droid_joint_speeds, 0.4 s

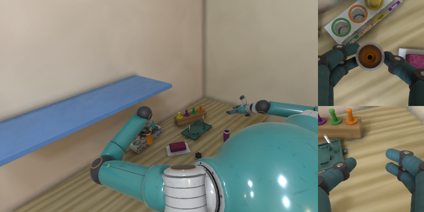R joints 12 74 -3 116 29 -40 139, 555 -429 146, 87 0 -49, 0 -100 0, 43, tips 0 -30 145, 12 29 147, -12 30 147. L joints 75 51 -45 100 -125 80 -49, 619 145 163, 51 -15 -85, -27 -96 0, 30, tips 0 24 145, 12 -23 146, -12 -24 147. Torso joints 442. Base. Camera -176 367 745, 83 -33 -45, -42 -90 -12

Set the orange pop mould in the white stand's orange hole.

[0.00, 0.00, 0.00, 0.00, 0.00, 0.00, 0.00, 0.66, 0.000, 0.000, 0.000, 0.000, 0.000, 0.000, 0.000, 0.000, 0.000, 0.24, -0.22, -0.06, -0.82, 0.03, -0.18, -0.34, 0.88, 0.000, 0.000, 0.000, 0.000, 0.000, 0.000, 0.000, 0.000, 0.000, 0.000, 0.000, 0.000, 0.000]
